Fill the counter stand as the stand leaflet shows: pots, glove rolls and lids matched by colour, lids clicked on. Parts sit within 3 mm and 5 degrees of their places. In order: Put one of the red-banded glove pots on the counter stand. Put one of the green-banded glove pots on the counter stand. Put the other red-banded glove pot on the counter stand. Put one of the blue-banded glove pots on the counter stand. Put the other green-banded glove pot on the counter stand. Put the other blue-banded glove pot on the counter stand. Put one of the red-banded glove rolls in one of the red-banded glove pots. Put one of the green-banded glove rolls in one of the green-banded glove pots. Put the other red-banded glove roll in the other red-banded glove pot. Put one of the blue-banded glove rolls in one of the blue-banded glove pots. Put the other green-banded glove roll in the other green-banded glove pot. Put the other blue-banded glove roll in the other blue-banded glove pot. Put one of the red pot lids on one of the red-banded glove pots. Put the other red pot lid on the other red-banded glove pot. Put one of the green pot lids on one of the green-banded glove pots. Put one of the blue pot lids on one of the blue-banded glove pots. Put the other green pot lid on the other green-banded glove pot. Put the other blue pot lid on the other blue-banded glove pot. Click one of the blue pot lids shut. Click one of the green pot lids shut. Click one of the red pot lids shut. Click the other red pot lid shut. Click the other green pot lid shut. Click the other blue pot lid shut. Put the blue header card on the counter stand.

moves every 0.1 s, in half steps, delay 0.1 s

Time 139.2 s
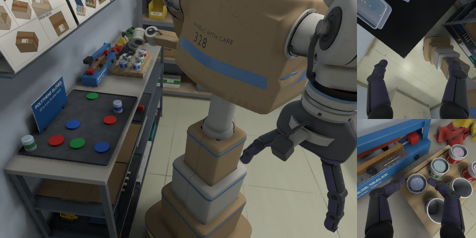C538 R429654587450571550571500571049t500467646i500532646e519606531 L548576309500600500436500577126t500575646i500426647e596491337

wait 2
R516498493500502500500
R531498480500504500500
R527496451
R512496425500496500500
R493498407500490500500e524508471
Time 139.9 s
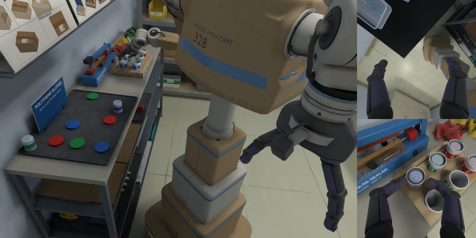C538 R433654582451571551572500570049t500467646i500532646e524607527 L548576309500600500436500577126t500575646i500426647e596490337

R475498405500484500500e511508481
R463500406500480500500e497510484
R457500406498478500500e489510485
R455500407498478502500e481510489
R453498409500476502500e476512493
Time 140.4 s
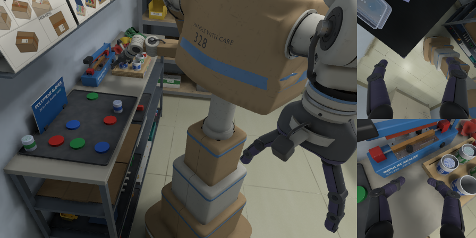C538 R426654555444571542560500580049t500467646i500532646e526610521 L548576309500600500436500577126t500575646i500426647e596490337

R453498407500474500500e470514492
R453498407500476500500e464514492
R453498407500476500500e462512492
R453498407500476500500e458512490
R455498407498476500500e457512488
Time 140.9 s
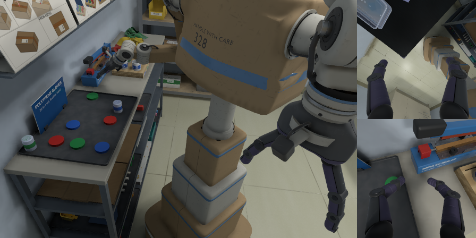C538 R411654527435571527539500592049t500467646i500532646e515614518 L548576309500600500436500577126t500575646i500426647e596491338

R459498408498476500500
R461498404500476500500
R465498404500478502500
R467498402498478502500e455508478
R471496400498480500500e453506475
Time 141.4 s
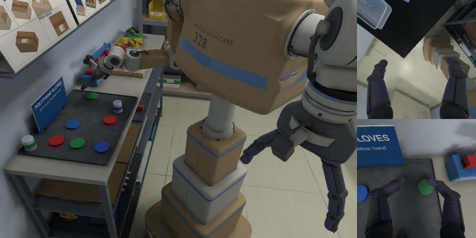C538 R401654503431571514520500598049t500467646i500532646e505616514 L548576309500600500436500577126t500575646i500426647e596491338

R473496400500480500500e452506469
R477498403500480500500e456504466
R479498397498480500500e456504462
R481496399498482500500
R483496399498482500500
